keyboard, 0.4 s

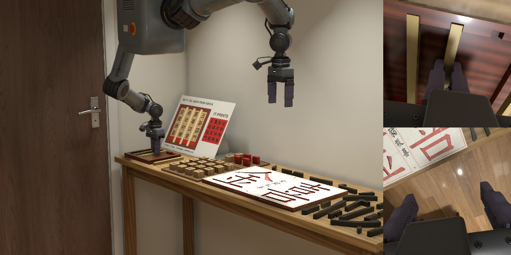R 306 310 2054, 0 100 0, 41 0 -91, 94. L -187 666 2828, 0 100 0, 63 0 -78, 12. Base. Camera 692, 0 19 98, 100 2 0

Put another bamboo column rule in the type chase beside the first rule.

L> z15
